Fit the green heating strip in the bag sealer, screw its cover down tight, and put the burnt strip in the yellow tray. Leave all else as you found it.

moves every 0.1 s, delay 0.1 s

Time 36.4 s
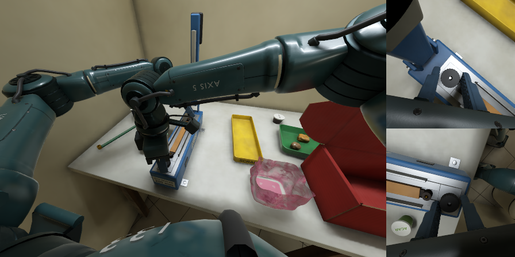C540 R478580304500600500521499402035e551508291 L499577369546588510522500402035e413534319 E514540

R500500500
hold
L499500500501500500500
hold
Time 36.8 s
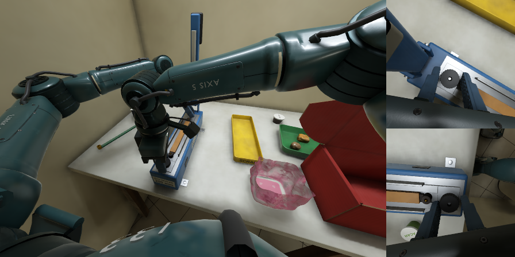C540 R478580304500600499504499400035e550507291 L499577369547588502504500400035e415535321 E514540

L500500500
R500500500500498500488 L501500500500498500488
R500500500500488500500 L500500500500487500500
R500500499500475500500 L499500501500475500500
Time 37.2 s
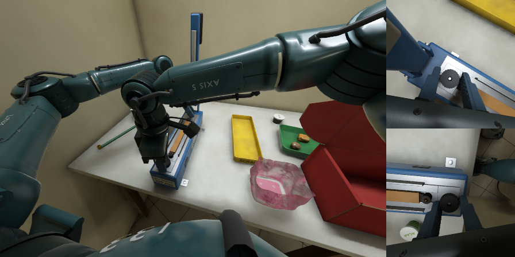C540 R478580305500600500507500400029e550507291 L499577369547588504507500400029e415535320 E514540

R500500498500463500500 L499499501500463500500
R501500498500455500500 L499499501500455500500
R501500498500451500500e504509504 L498499501500452500496
R501500498500451500500 L498499501500451500500
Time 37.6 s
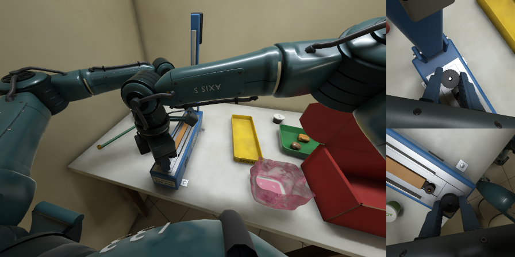C540 R478580304500600500559500419028e551511292 L499577370538588528559500419027e412532319 E514540

R502500499500450500500 L498499500500449501500
R502500499500447500500 L498499500500446501500e530485509
R502500499500444500500 L497499500500444500500
R502500500500443500500 L497499499500444500500e544489510
